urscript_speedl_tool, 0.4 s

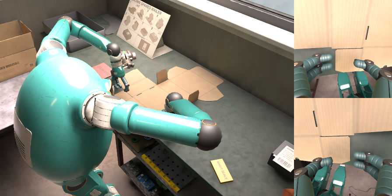R 78 961 897, -15 97 19, 61 24 -75, 45, tips 0 -32 130, 12 31 131, -12 31 131. L -137 957 1205, 15 97 -19, 61 -24 -75, 46, tips 0 32 130, 12 -31 131, -12 -31 131. Base. Camera 982, 0 64 76, 100 0 0

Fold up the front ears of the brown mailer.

speedl(in_tool([-0.003, 0.002, 0.045, 0.00, 0.00, 0.00]), a=5) # right
rq_move(164) # right
set_thumb([0.000, 0.000, 0.000]) # right
set_index([0.000, 0.000, 0.000]) # right
set_middle([0.000, 0.000, 0.000]) # right
speedl(in_tool([-0.001, 0.000, 0.047, 0.00, 0.00, 0.00]), a=5) # left
rq_move(162) # left
set_thumb([0.000, 0.000, 0.000]) # left
set_index([0.000, 0.000, 0.000]) # left
set_middle([0.000, 0.000, 0.000]) # left
set_base([0.000, 0.000, 0.000])
